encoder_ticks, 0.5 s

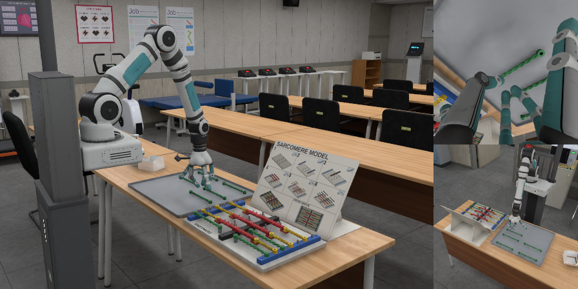R joints -13 43 116 -7 22 15, 500 94 796, 0 -5 -100, 100 9 0, 19, tips 0 -17 146, 111 -36 131, 10 14 146, -10 14 146, -113 -36 129. Torso joints 712. Base. Camera -332 -1441 1404, 50 83 -24, 86 -51 -1
1896,2536,3369,1965,2293,2218,19,0,-17,146,111,-36,131,10,14,146,-10,14,146,-113,-36,129,712,0,0,2048

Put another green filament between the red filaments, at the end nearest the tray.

1856,2598,3331,1950,2268,2276,19,0,-17,146,113,-37,130,10,14,146,-10,14,146,-112,-36,130,712,0,0,2048
